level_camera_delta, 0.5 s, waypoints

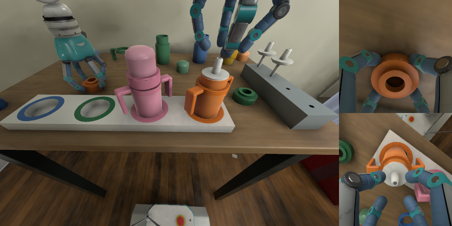R 83 45 194, 0 100 0, -98 0 20, 39, tips 0 -26 123, 26 0 123, 0 26 123, -26 0 123. L -243 186 324, 0 100 0, 50 0 86, 57, tips 0 34 124, 35 0 123, 0 -36 123, -36 0 123. Base. Camera 1003, 0 71 71, 100 0 0

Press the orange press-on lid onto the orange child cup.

R527493527500500500501t500500500i500500500m500500500r500500500 L506464498500500500481t500472487i461500480m500540480r539500480
